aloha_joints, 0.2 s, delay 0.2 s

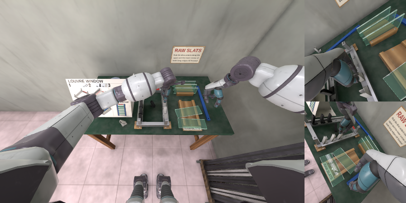R joints 54 75 -54 121 73 -77 15, 482 -373 206, -37 -20 -91, 80 42 -42, 24, tips 21 27 153, 23 88 155, 8 54 93. L joints 62 17 -71 97 39 -96 73, 590 -97 91, -36 -1 -93, -93 -8 36, 2, tips 21 -44 153, 24 -76 155, 9 -56 79. Torso joints 558. Base. Head 0 54. Camera 115 0 728, 58 0 -81, 0 -100 0
[1.077, 0.304, -1.246, 1.694, 0.685, -1.670, 1.278, 0.01, 0.021, -0.044, 0.153, 0.024, -0.076, 0.155, 0.009, -0.056, 0.079, 0.941, 1.316, -0.945, 2.111, 1.282, -1.337, 0.256, 0.20, 0.021, 0.027, 0.153, 0.023, 0.088, 0.155, 0.008, 0.054, 0.093, 0.558, 0.000, 0.000, 0.000, 0.002, 0.951]

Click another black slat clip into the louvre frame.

[1.104, 0.325, -1.165, 1.662, 0.717, -1.794, 1.425, 0.14, 0.022, -0.031, 0.153, 0.023, -0.086, 0.155, 0.009, -0.052, 0.086, 0.940, 1.315, -0.946, 2.110, 1.282, -1.336, 0.255, 0.20, 0.022, 0.027, 0.153, 0.022, 0.089, 0.155, 0.008, 0.055, 0.092, 0.558, 0.000, 0.000, 0.000, 0.002, 0.951]
